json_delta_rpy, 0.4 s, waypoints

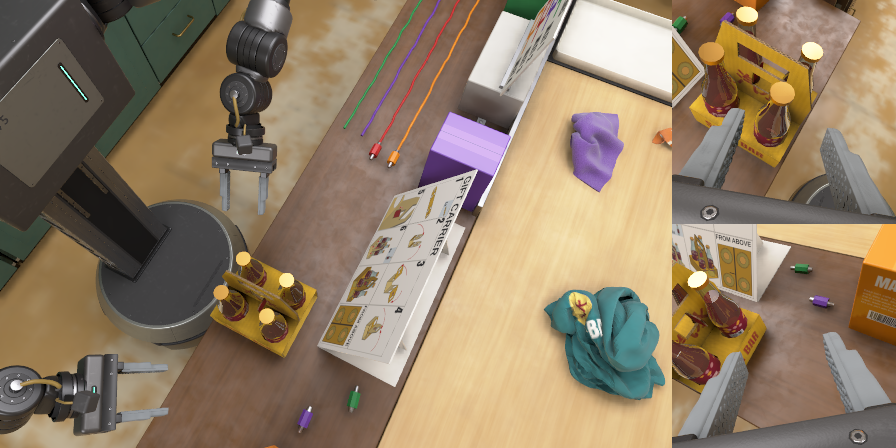R 510 -296 277, 63 43 -64, 57 -82 0, 58. L 463 54 276, 25 -71 -66, -94 -34 0, 58. Base. Camera 800 -214 1125, -18 34 -92, 89 45 -1

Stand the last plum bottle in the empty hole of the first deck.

{"done": true}
